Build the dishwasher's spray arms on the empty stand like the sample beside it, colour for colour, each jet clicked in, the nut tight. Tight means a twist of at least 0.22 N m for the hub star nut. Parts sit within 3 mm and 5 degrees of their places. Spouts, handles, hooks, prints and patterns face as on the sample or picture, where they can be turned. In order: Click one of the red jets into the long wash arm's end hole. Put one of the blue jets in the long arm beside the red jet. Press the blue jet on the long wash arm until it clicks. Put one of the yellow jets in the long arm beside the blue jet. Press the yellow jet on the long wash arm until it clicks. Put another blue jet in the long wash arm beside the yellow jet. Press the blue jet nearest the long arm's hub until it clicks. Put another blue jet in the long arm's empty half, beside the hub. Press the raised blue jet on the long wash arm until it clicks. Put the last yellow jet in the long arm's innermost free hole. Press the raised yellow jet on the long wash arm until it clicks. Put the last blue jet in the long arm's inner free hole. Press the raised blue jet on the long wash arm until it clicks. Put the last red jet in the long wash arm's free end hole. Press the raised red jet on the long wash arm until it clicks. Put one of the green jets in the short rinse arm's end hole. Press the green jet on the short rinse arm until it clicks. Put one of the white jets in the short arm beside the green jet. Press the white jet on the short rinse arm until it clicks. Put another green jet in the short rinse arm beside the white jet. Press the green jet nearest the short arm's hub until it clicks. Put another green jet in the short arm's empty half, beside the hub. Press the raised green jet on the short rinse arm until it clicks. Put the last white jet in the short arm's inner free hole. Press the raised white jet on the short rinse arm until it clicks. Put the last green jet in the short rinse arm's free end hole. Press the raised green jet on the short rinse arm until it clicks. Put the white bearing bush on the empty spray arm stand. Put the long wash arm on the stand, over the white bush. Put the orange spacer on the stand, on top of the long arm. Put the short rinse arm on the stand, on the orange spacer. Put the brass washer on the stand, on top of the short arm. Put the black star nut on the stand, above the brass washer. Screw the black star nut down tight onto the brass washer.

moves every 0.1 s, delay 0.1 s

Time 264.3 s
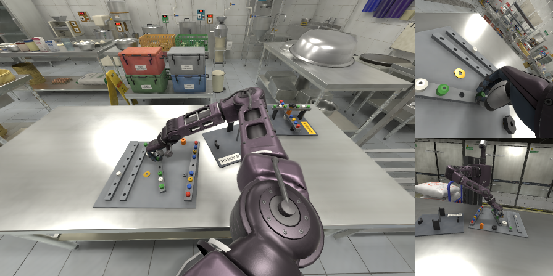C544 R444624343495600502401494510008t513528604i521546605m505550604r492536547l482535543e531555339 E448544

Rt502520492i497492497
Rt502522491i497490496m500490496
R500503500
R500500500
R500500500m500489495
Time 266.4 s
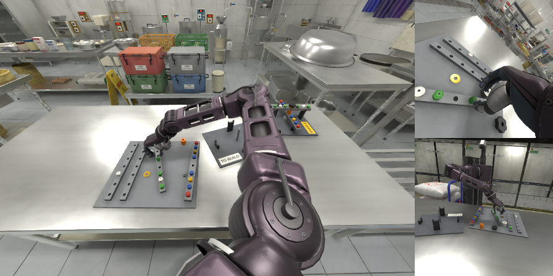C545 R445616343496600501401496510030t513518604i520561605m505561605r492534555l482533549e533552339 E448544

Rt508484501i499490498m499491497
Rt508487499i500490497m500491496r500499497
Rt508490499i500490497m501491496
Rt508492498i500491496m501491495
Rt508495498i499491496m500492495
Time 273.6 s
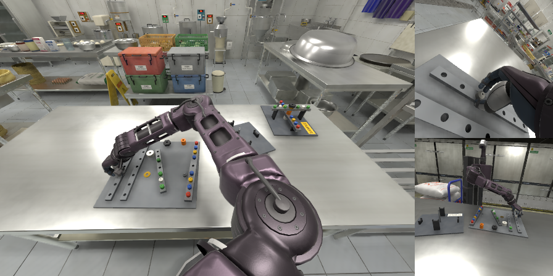C545 R408626325496600500401496510025t512520604i520558605m505558605r492534555l482533550e495559335 E448544

Ri500494500
Rt500507500i500495500m500494500
Rt500505500i500494500m500494500
Rt500505500i500494500m500495500
Rt500500499i500494500m500499500
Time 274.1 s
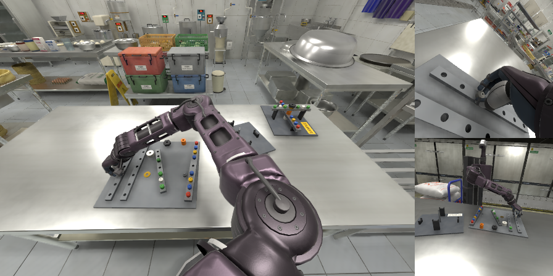C545 R408626325496600500401496510013t513526605i520552606m505552606r492534555l482533550e495559335 E448544

Rt500503499i499498499m500498499
Rt501512496i498496498m500494497r500500499l500500499
Rt502520494i498493497m500491496r500500497l501500498
Rt502519493
Rt502518494i499492497m499491496l501501498
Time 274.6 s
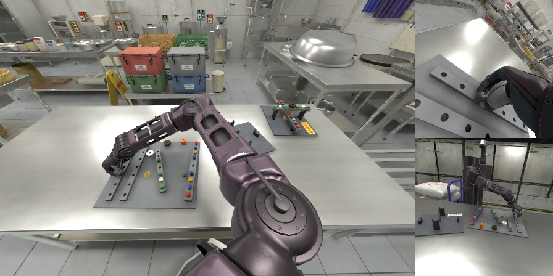C545 R408626325496600500401496510009t513527604i520549605m505550606r492534554l482533549e495559335 E448544

Rr500500498l501500498
R501496499r500500498
R502490499r500500498l500500498
R508487504
R517489511r500500498l500500498
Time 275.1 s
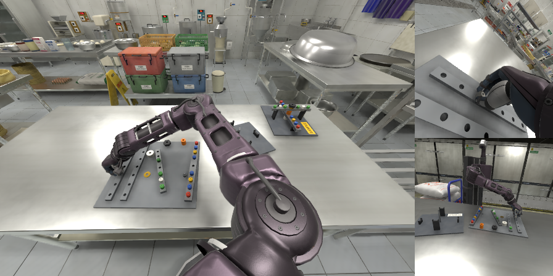C545 R409625325496600500401496510008t513528604i520548605m504550606r492534551l483533546e496558335 E448544

R527492519
R537495525
R543497528t501516494r500501498l500501499
R544498530
R541497529
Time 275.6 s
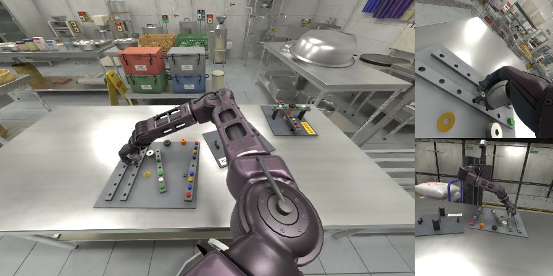C545 R424621336495600500401495510008t513528604i520548605m504550606r492534549l482533544e512556339 E448544

R538497526
R530498520
R520499513
R511499507m500490495r500501499l500501499e509496500
hold
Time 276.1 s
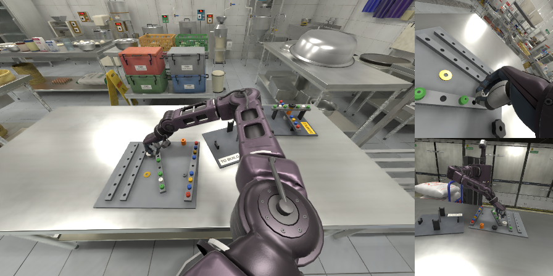C545 R441620349495600500401495510008t513528604i520548605m504550606r492534548l482534544e529556339 E448544

hold
hold
hold
R500506498
R500512498
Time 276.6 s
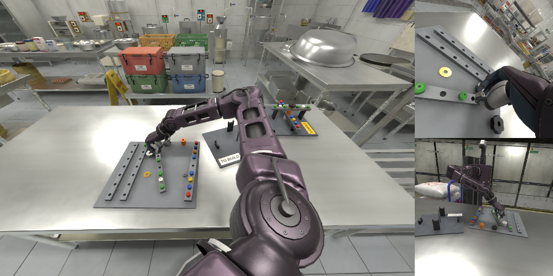C545 R442620350496600500401496510008t513528604i520548605m505550605r492535547l482535543e529554339 E448544

R500513499
R499510499
R500509499
R500509499t501519493i498491497m500490496r499501500
R501509500t501522492m500489496
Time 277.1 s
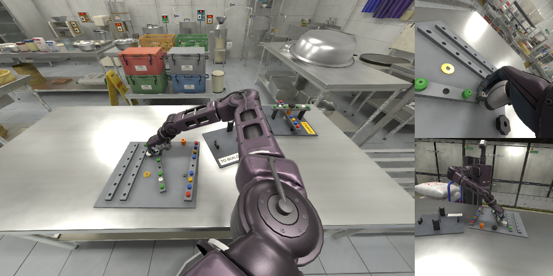C544 R442625350495600500401495510008t513528604i520548605m505550605r492535547l482535543e528556340 E448544

R501507500t501524490i497490496m500488495
R501504500
R500501499
R500500499i498489495
hold
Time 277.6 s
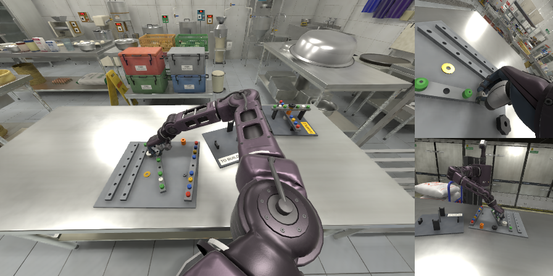C544 R442625350495600500401495509008t512528604i519548605m505550605r491536547l482535543e528556340 E448544

hold
Rt501512496i499494498m500493497
R500500499t500499500i499500500m500499500
R500499499t500498500i500502500m500502500
R500498499t500496500i500504500m500504500
R500492499t500491500i500512500m500510500r500500501l500500501
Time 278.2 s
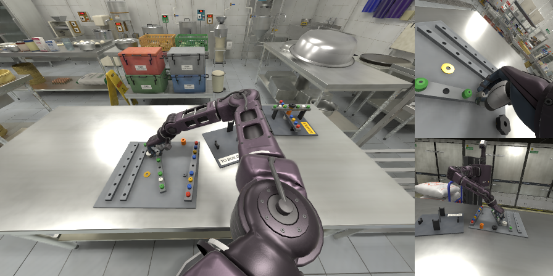C545 R442625350496600500401496509011t512526604i519549605m505551606r491536547l482535543e528556340 E448544

R500484499t501491500i500513500m500510499r501497503l501498503
R500480499t501494500i500508500m500506500r500498505l500499503
R500481498r500499503l501498505
R500488499r500500502
R500496499m500499500r500500502l500499503
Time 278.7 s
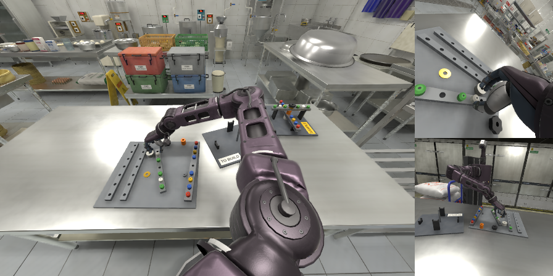C545 R442617350496600500401496509031t513518604i519561605m505561605r492534551l482534546e530554339 E448544

hold
Rt500501500r500500502l500500501
Rt507493500i498495500m498495500r500498497l501499497
Rt508483500i499495500m498493499
Rt508484501i500490498m499491497
Rt508488500i501490497m500491496
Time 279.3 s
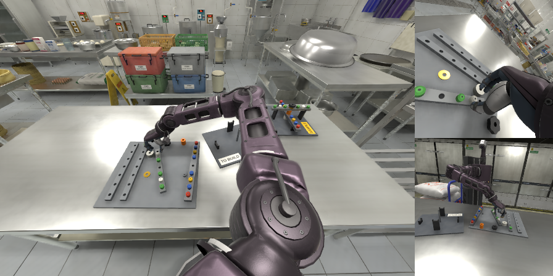C545 R442616350496600500401496510033t518511605i518558605m503557605r492532551l482532547e530554339 E448544

Rt508491499i500490497m501491496r500500499
Rt508492498i499491496m501491495
R500499499t508494498i499491496m501492495
Rt508496499i499491496m500492495
Rt508498498i499492495m500492494
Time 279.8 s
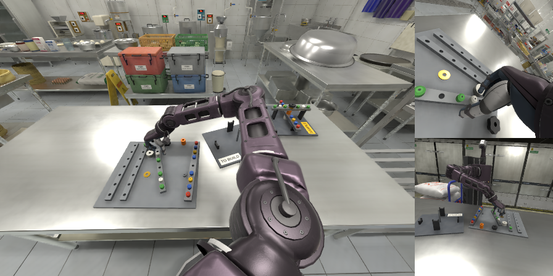C545 R442616350496600500401496510036t530495604i518543600m504543598r492532549l482531546e530554339 E448544

Rt508500498i499492495m500493494
Rt508501498i499492495m500493494
Rt504500499i499493494m500494493
Rt503500499i500495495m500494493
Rt517501493i499496493m500490485
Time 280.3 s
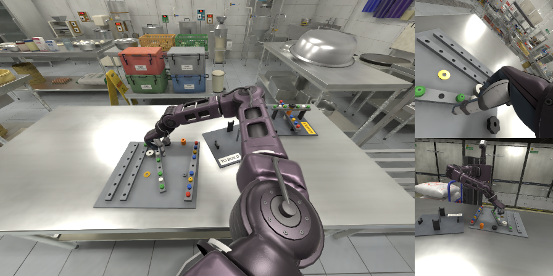C545 R442616350496600500401496510025t542493601i517530593m504532589r492532549l482531546e530554339 E448544

R500502498501501503500t519502492i499497493m500492486
R500505498501501505500t519503491i499498493m500495488
R500508497501500506500t518504489i500498493m500500491
R500508497501500507500t516504489i500499493m500502493
R500507497501500507500t515504489i500499493m500502494
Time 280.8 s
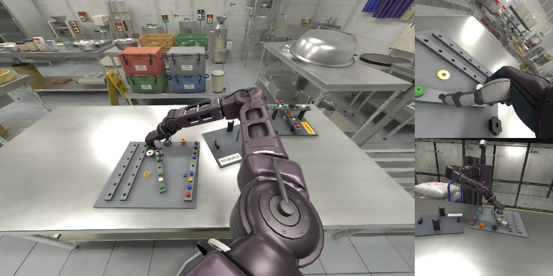C545 R442618349490599501401490510015t565496591i516525582m504523571r492532549l482531546e532555339 E448544

R500507498501500507500t513504488i500500493m500503494
R500508497501500507500t513505487i500500493m500503494
R500508497501500507500t512506486i500501494m500503495
R500507497501500507500t511506486i500501494m500504495
R500507497501500507500t510508484i500502494m500504495
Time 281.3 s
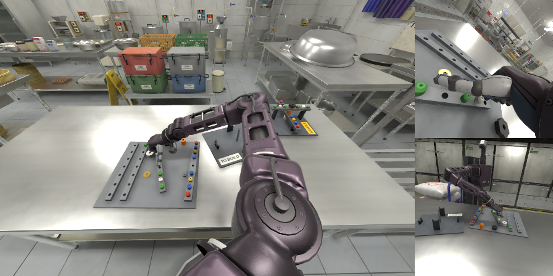C545 R442623349477597503403477510010t587503571i516525570m504527561r492532549l482531546e535559338 E448544

R500507497501500506500t509508483i501502494m500504495
R500506497500500505500t508510481i501503495m500504496
R500503498500500503500t506509482i501503495
Rt504507486i500503495
Ri500503495
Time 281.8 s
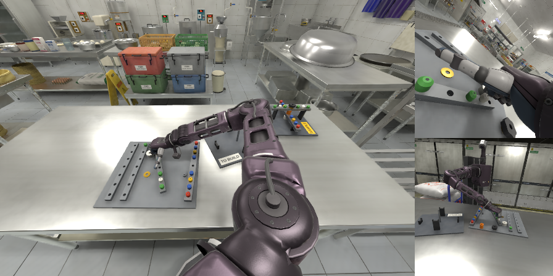C545 R441626348468595503406468510002t602516544i517529561m504533554r492532549l483532546e537563338 E448544

Ri500504496
R500501499t500501499i500501499l501501500
R501505499i500501499
R501510499i500501499
R501510499i500501499l501500500
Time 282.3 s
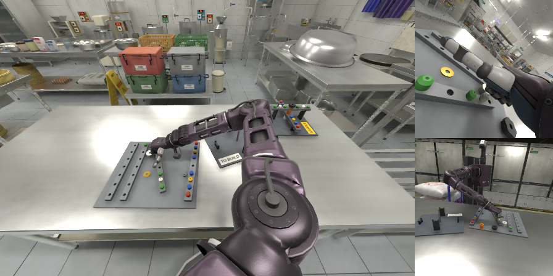C545 R442627348468595503406467510000t603521536i517532556m504534554r492532549l483532546e537563338 E448544

R500508499i500501499
R499506499
R500507498l501501500
R501509498i501501499m501500501
R501511498m501500502
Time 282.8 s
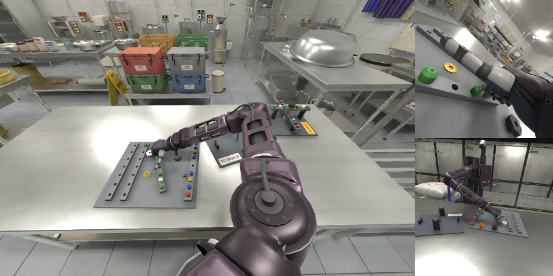C544 R441630348467594504406467509001t603521536i517534555m504534553r492532549l484532546e536566338 E448544

R501512499l501500500
R501513500i500501499
hold
Rm499499501
hold
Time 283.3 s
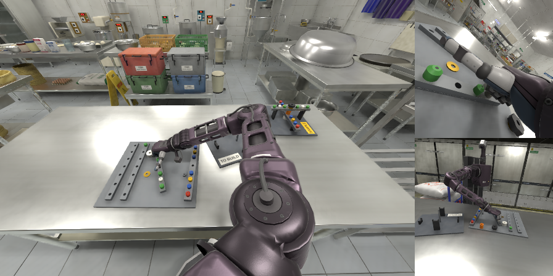C544 R441631349466594504406466509002t603521536i518535553m505535553r492532549l484533546e536567338 E448544

Rm499498500
R501507499
R500501499
R500492500
R499480500m500499501
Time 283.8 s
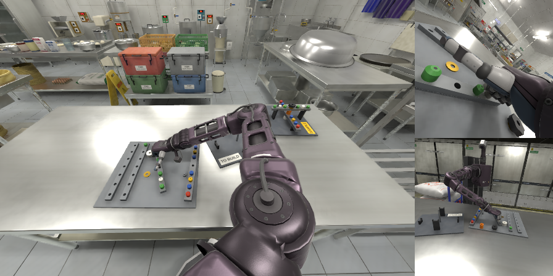C544 R442631348468595504406467510001t603521536i517535553m504533553r492532549l484533546e537567337 E448544

R499472498m500500501
R500480497
R500492498m500501500
hold
hold
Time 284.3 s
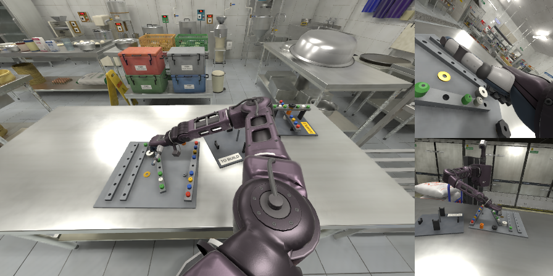C545 R442622348468595503406467510001t603521536i517535553m504533554r492532549l484533546e538561338 E448544

R498494500t497493513i499496510m500497513r499501506l499500504
R496488501500501499500t483484537i500499534m500511543l498500505e496490502
R491491507499507496500t462480553i503523550m501526549
R485497513498512493500t438485552i503528540r500501502
R480502517497515492500t424496534
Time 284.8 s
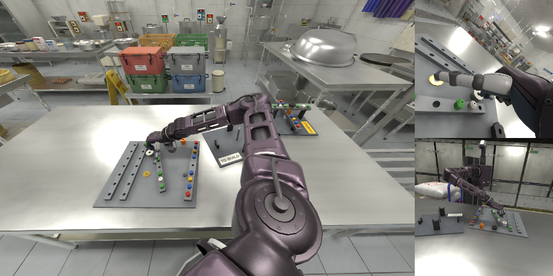C545 R439618351471596504406471516030t579502581i517542597m504547599r491533555l482533550e536558338 E448544

R478503519497516492500
R478503519497516492500t470508503
R479502519497515492500t491508499
R478502519498515493500t498509499
R479503518498515493500t499512500
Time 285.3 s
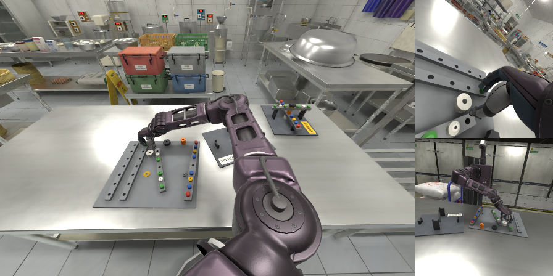C545 R428620361487599504411487543039t513506604i520558605m505558605r492534556l482532551e520560340 E448544

R483505514498513493500t500513500
R488506510499509495500t501513498i499494498m500494498r500500499l500500499
R495509505500505498500t500504500i500500499m501500500r499500500
R499510501t501511498i499495499m500495499r500500499
R500507499500500500500t502523492i499490497m499490496r500500498l501500498
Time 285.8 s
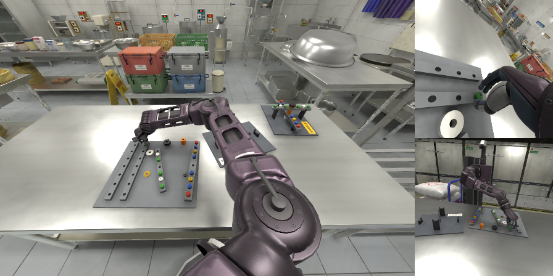C545 R422624367496600503419496558022t513521604i520555604m506556604r491534555l482533550e507562338 E448544

Rt500504500i500500501m500499500r501500500l501500500
Rt499492502i501506501m500506501r500500501
Rt498489503i501508502m501507502l500500501
Ri500504501
Rt500505500i500496500m500497500
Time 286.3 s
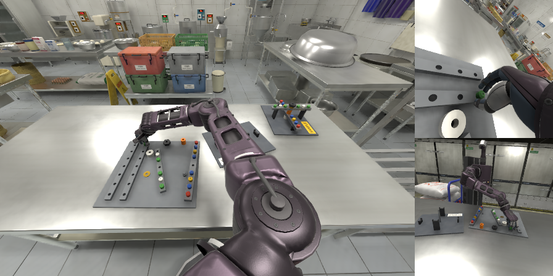C545 R422626367496600502419496558025t513521605i520558605m505558605r492534555l482532550e506563338 E448544

Ri500494500m500495500
Rt500508500i500494500m500495500
Rt500505500i500494500m500495500
Rt500504500i500494500m500495500
Rt500500499i500494500m500499500
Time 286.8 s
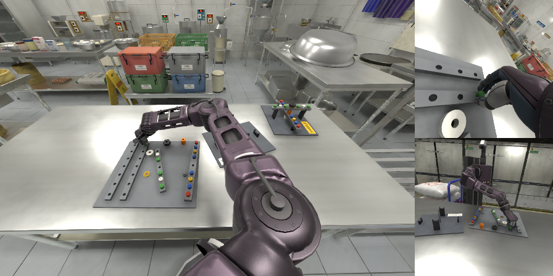C545 R422626367496600502419496558012t513527605i520551606m506553605r492534555l482532550e506563338 E448544

Rt500505498i499497499m500498499
Rt501515495i498494497m499494497r500500498l500501499
Rt502520493i498493496m499492496l501500498
Rt502518494i499493497r500500497
Rl501500498
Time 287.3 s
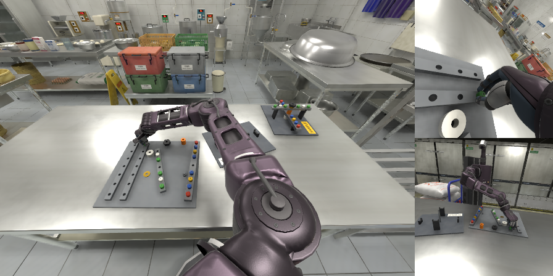C545 R422626367496600502419496558009t512529604i520549605m505552605r492534554l482533549e506563338 E448544

Rr500500498l500500498
R500498499t502516494r500500498l500500498
R501492499
R504487497r500500498l500500498
R513487491e515490504
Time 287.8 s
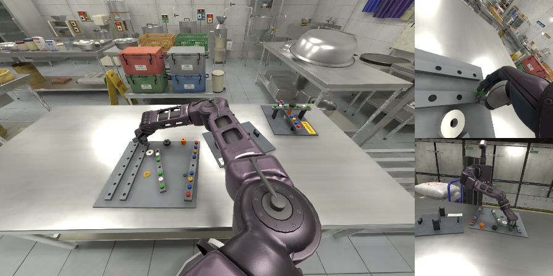C545 R422624367497600502419496558008t513530604i520549605m505552605r492534551l482533546e506562338 E448544

R523489485r500500498l500501498
R533492480t502516494i498492497m500491496r500501498
R536495478t502519493i498491497m500490496
R528497482t502521491i498490496m500489495l500501499
R518498488t502522491i498489496m500488495r500501499
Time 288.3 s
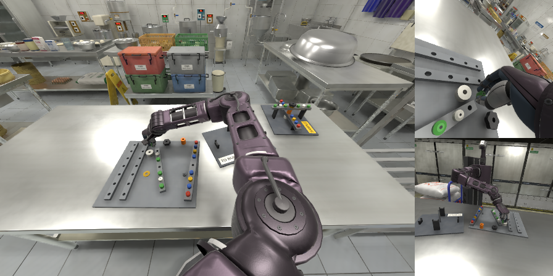C545 R436619359496600503419495558008t513530604i520548605m505552605r492534548l482534544e521558340 E448544

R508499494t502518493i498491497m500490496
Rt501515494i498493497m500491496l500501499
Rr499501499
hold
R500500498
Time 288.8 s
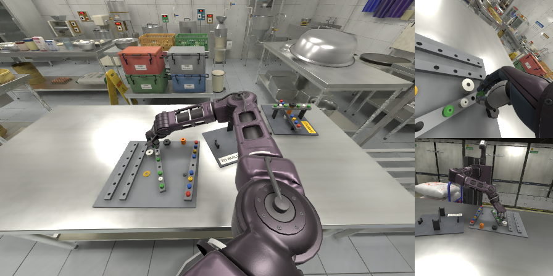C545 R440619357496600503419496558008t512529604i521548605m506552605r492536547l482535542e526558340 E448544

R500503497502500499500
R499506496503500499500
R499507497
R500506498
R501507499
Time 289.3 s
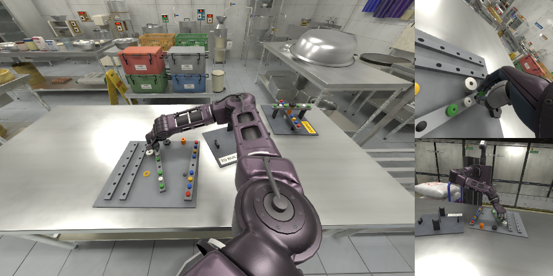C545 R440621356497600505419495558008t512529604i520548605m506552605r491536547l481535542e525559340 E448544

R500509499
R500509499
R501509499t503518494m499490496
R501508500t503520492i498492497m499489496
Rt504522491i497490496m499488495
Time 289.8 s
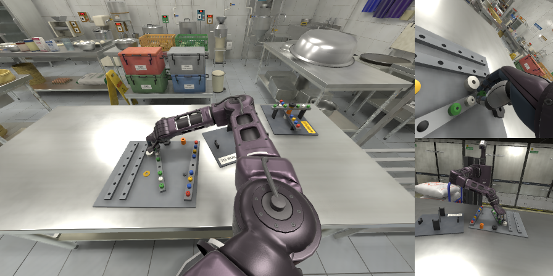C544 R439624356496600506419494558008t512530604i520548605m505552604r491536547l481535542e525561340 E448544

R501504500
R501501500
R501501500
hold
hold
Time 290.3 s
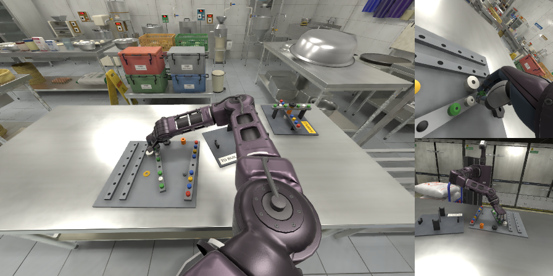C544 R439623356497600505419494558008t513530604i519548605m505552604r491536547l481535542e525560340 E448544

R501501499t501511496i499495498m500494498e500497500
R501500499t499500500i500499500m500499500
R500500499t500498500i500502500m500502500
R500499500t500496500i500504500m500504500
R500494500t500490500i500511500m500510500r500500501l500500501
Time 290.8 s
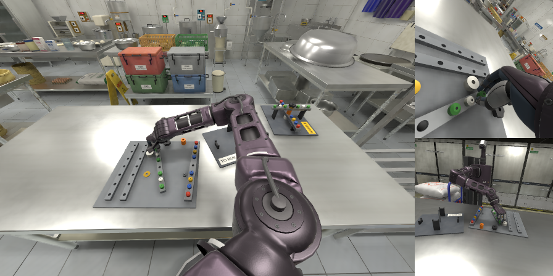C545 R440624356497600505419495558012t512527604i520550605m505554605r491536547l481535542e525560340 E448544

R500489499t500489500i500511500m500510500r500498505l501498504
R500484499500502500500t500493500i500507500m501504500r500499504l500499503
R500483499499504500500r500498504l501498505
R500486499498506500500r500500504l500500503
R500491499498506501500
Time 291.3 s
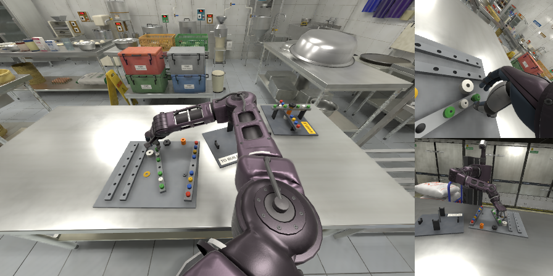C545 R440618356497600504421495561030t512518604i520560605m505561605r491534551l482533547e526558340 E448544

R500495499499504501500r500501503l500500501
R500498499r500500502l500500501
hold
hold
Rt508484500i499496500m497495501r500499496l501499498
Rt508484502i499490498m498491497
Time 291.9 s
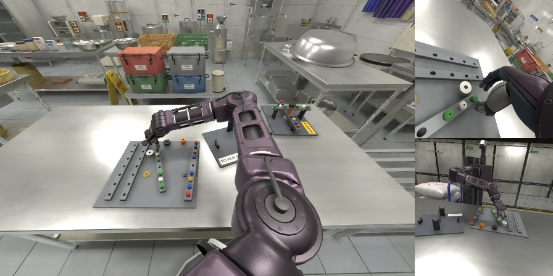C545 R440616356497600503424496565030t512518604i520560605m506561605r491534555l482534549e526557340 E448544

Rt508486501m499491497r500499496l501499498
Rt508490499i500490497m500491496r500498497l501499498
Rt508490498i499491497m500491496
Rt508492498i499491496m500492495
Rt508495498i499491496m501492495r500500499
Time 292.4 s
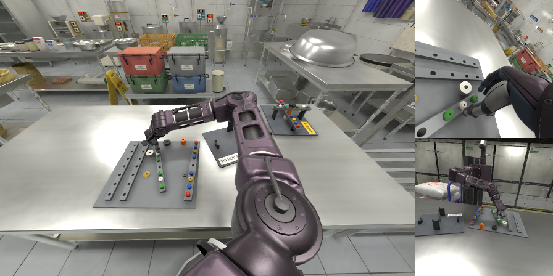C545 R440616356497600503424496565037t525498605i519547602m504548601r492532550l482532546e526557340 E448544

Rt509499498i499492495m501492494
Rt508500498i499492495m500493494
Rt508500498i499492494m500493494
Rt507500498i499493494m498494494
Rt507500498i499494494m499494493
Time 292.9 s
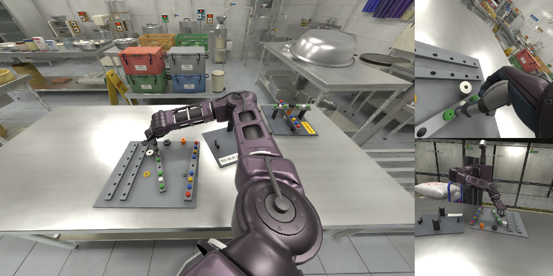C545 R440616356497600503424496565029t537494602i517534594m504536592r492532550l482532545e526557340 E448544

R500500499t519501493i499494492m501489484
R500502499502500502500t520502492i500496492m501490484
R499505498504500503500t519502491i500497493m501494486
R499507498504500504500t518504489i500499493m501499490
R499508498504500505500t517505488i500499494m500501493
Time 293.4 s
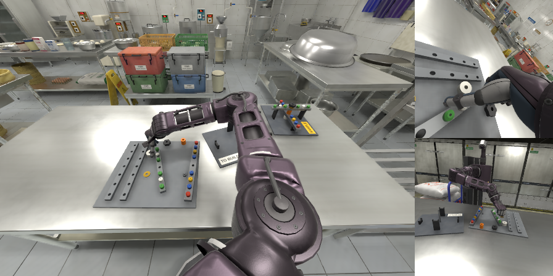C545 R439617356494600506424492565017t561495593i516525583m504523573r492532550l482532545e526558340 E448544

R499508498505500506500t516505488i500500494m500502494
R499507498505500506500t514505488i500500494m500503494
R500507498505500505500t513506486i500500493m500503494
R499507498505500505500t513508483i500501494m500504495
R499508498505500505500t512508482i500501494m500504495
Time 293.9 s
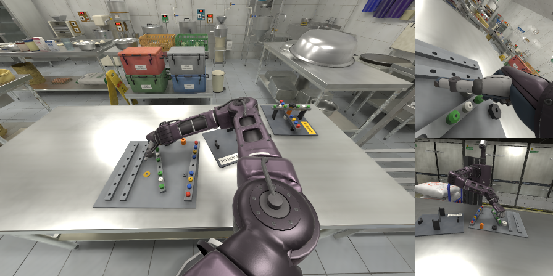C545 R439621356485598513426480564011t585502574i516525572m504527561r492532550l482532545e528563339 E448544

R499508498504500505500t509508483i500502494m500504495
R499507498504500505500t508508483i500502495m500504496
R499505498504500504500t506509482i500503495m500503497
Rt505508484i501503495
R500500499501500501500i501503495
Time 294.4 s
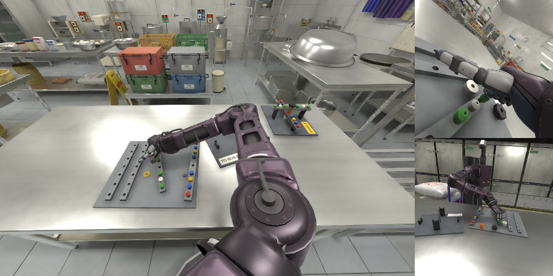C545 R438625355476595521428468562003t601515547i516528563m504533554r492532550l483532545e529567338 E448544

R500500499i501503495
Ri500504495
R500500499i500501499l501501500
R501503499i500501499e499497501
R502507499i500501499e499501500
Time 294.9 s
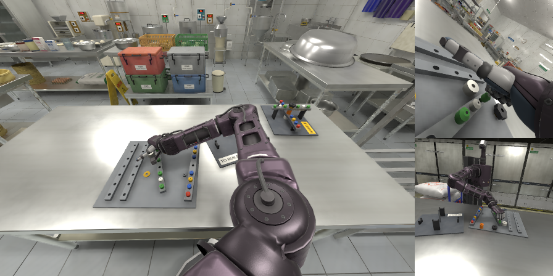C545 R438625355475595521428467561000t603520537i517533556m504534554r492532550l483532545e529568338 E448544

R501507499i500501499l501500500e500502500
R500506499i500501499
R499505499i500501499
R499507499
R500510499i500501499
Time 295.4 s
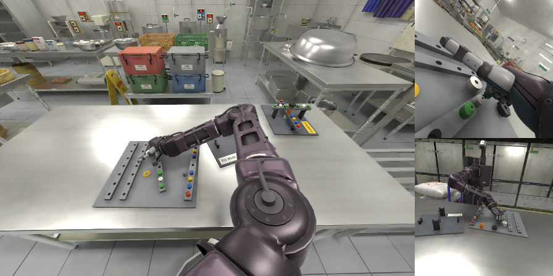C545 R438628356475594522428467561001t603521537i517534555m504534553r492532550l484532545e528568338 E448544

R501513498m500500501
R501514498
R501514499
Rm501499501
Rm501498500
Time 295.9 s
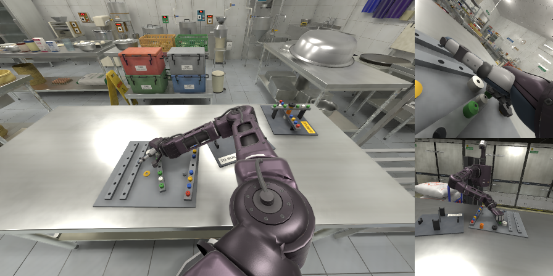C544 R437629356474594523428466561002t603521537i517535554m504535553r492532550l484532545e528569339 E448544

hold
Rm500499500
R501508499
R500502500
R499493500
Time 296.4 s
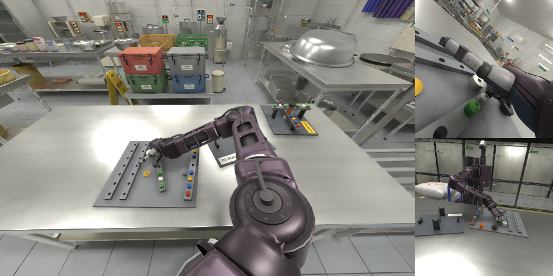C544 R438630356475594522428467561002t603521537i517535554m505535553r492532550l484532545e528569339 E448544

R499480500
R499471499
R500480498
R500493499
hold
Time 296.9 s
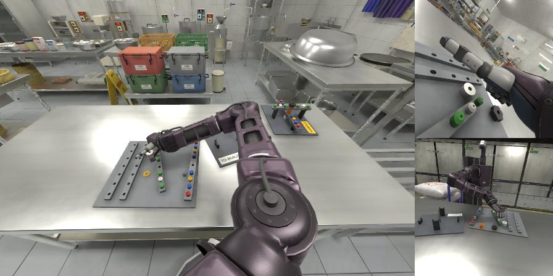C544 R438621356475595521428467561001t603521537i517535554m505534553r492532550l484532545e530565339 E448544

hold
R500494498t497493512i500497510m500498514r500502506l499500505
R500488498t483484536i501505535m500518545
R499484499t462480553i503534550m500536550
R498484499499501500500t438484552i503537539
